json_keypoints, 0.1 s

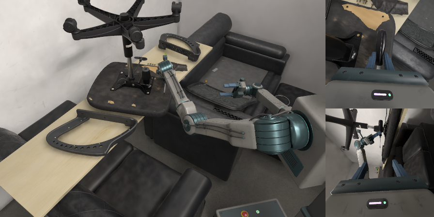R 706 100 882, 10 99 7, 22 5 -97, 74. L 831 437 918, 56 -12 -82, -25 -97 -2, 23. Camera -366 684 1865, 70 -13 -70, -19 -98 0
{"right": {"points": [694.8, -18.9, 874.2, 695.8, 98.0, 928.5, 717.0, 102.4, 836.5]}, "left": {"points": [764.2, 451.3, 1016.9, 826.1, 416.1, 917.9, 836.5, 457.5, 918.9]}}

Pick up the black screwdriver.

{"right": {"points": [705.1, -17.4, 887.5, 710.4, 101.1, 931.2, 732.5, 101.6, 854.9]}, "left": {"points": [758.4, 386.3, 1022.5, 829.3, 359.8, 928.8, 834.2, 379.2, 929.2]}}
